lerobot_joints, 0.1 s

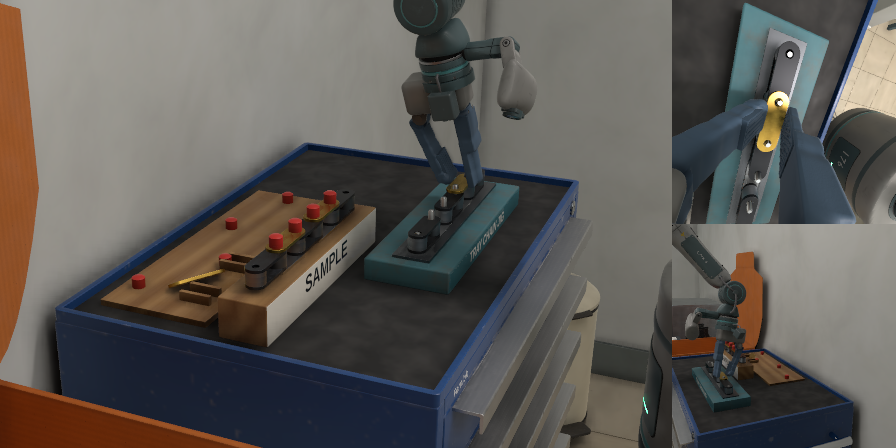R joints 18 25 114 -14 52 -94, 436 -180 74, -23 -12 -97, -97 10 22, 20. Torso joints 253. Base. Camera 177 1174 558, 29 -88 -38, -95 -32 1
{"j1.pos": 17.9, "j2.pos": 24.8, "j3.pos": 113.9, "j4.pos": -13.7, "j5.pos": 52.5, "j6.pos": -93.6, "grip.pos": 22, "t1.pos": 253.0, "forward.pos": 0.0, "left.pos": 0.0, "turn_left.pos": 0.0}

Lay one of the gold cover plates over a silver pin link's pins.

{"j1.pos": 18.0, "j2.pos": 25.2, "j3.pos": 114.1, "j4.pos": -13.8, "j5.pos": 51.9, "j6.pos": -93.5, "grip.pos": 0, "t1.pos": 253.0, "forward.pos": 0.0, "left.pos": 0.0, "turn_left.pos": 0.0}
